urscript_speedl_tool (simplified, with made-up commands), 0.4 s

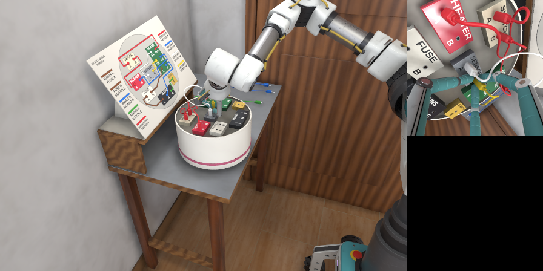R -4 624 963, -9 81 57, -17 -58 80, 9, tips 0 -10 200, 10 6 200, -10 6 200. Base. Camera 1553, -4 61 79, 100 7 0

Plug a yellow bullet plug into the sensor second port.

speedl(in_tool([0.000, -0.001, 0.001, 0.00, 0.00, 0.00]), a=5)
rq_move(255)
set_thumb([0.000, 0.000, 0.000])
set_index([-0.004, -0.003, 0.000])
set_middle([0.003, -0.001, -0.002])
set_base([0.000, 0.000, 0.000])
